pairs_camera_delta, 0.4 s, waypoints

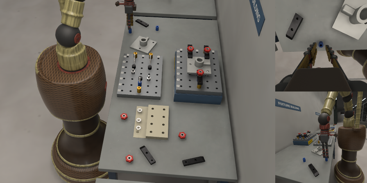R -56 -470 2252, 0 67 74, -8 74 -67, 35. Base. Camera 1427, 0 -67 -74

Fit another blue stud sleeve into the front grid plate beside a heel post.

position x=+3 y=+23 z=+26 rotation rx=+0.0 ry=+0.0 rz=+0.0 | base forward=+0 left=+0 turn_left=+0.0
